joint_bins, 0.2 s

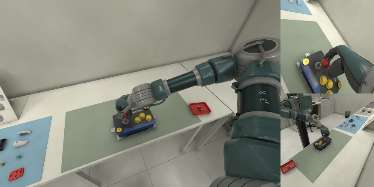R joints 106 50 -124 125 -132 44 -114, 475 -78 112, 0 -1 -100, 87 50 0, 28, tips 15 24 124, 24 67 125, 6 67 125, -10 43 56, -22 42 51. Torso joints 690. Base. Head -20 46. Camera 129 -32 610, 65 -24 -72, -34 -94 0

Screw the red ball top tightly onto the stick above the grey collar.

127 126 129 127 129 128 129 33 128 128 128 128 128 128 128 128 128 128 128 128 128 128 128 128 128 128 128 128 128
